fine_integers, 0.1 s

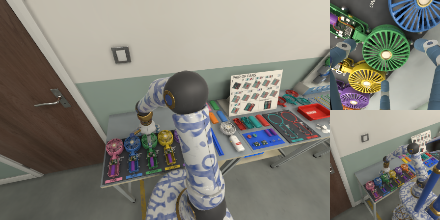R 452 143 73, 0 -1 -100, 100 -1 0, 106, tips 0 -61 147, 53 31 147, -53 30 146. Base. Camera 40 134 731, 67 -14 -73, -20 -98 0
45202,14276,7332,22232,22059,-63,10609,0,-6089,14703,5295,3066,14682,-5291,3048,14641,0,0,0

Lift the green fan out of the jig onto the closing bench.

45504,14307,5983,22183,22027,-1,10648,0,-6108,14700,5312,3027,14668,-5332,3089,14709,2,7,-1
